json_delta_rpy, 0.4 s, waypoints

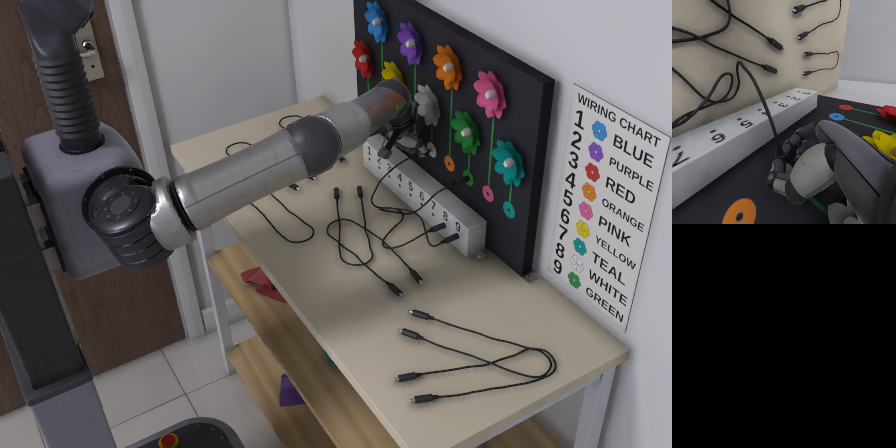R 676 -16 120, 60 -30 -74, 0 93 -37, 2, tips 15 28 90, 16 48 92, 6 38 53, -9 36 47. Base. Camera -104 -1130 1013, 36 70 -62, 87 -50 -6

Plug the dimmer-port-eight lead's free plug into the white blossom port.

{"arm": {"position": {"x": 0.6, "y": -0.3, "z": 0.2}, "grip": 0.00, "thumb": {"thumb_x": 1.5, "thumb_y": 13.1, "thumb_z": -6.5}, "index": {"index_x": 2.5, "index_y": -13.0, "index_z": -8.0}, "middle": {"middle_x": 0.0, "middle_y": 0.0, "middle_z": 0.1}, "ring": {"ring_x": 0.0, "ring_y": -0.5, "ring_z": 0.4}}}
